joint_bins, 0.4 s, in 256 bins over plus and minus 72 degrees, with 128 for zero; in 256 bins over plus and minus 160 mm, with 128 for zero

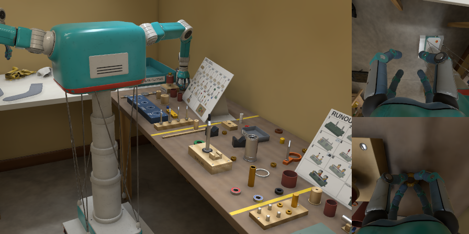R joints 51 86 -109 65 -49 39 -72, 300 -696 14, 0 0 -100, -75 -66 0, 22, tips 0 -16 122, 19 0 122, 0 19 122, -18 0 122. L joints 75 98 -64 123 -74 89 -1, 349 394 327, 1 0 -100, 72 -70 1, 50, tips 0 32 123, 32 0 123, 0 -31 123, -32 0 123. Torso joints 540. Base. Camera -1688 622 771, 78 -50 -38, -53 -85 3

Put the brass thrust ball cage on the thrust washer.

132 132 127 132 125 130 131 14 128 130 126 124 128 125 128 125 125 131 128 125 128 128 128 128 128 128 128 101 128 128 128 128 128 128 128 128 128 128 128 128 128 128 128 128
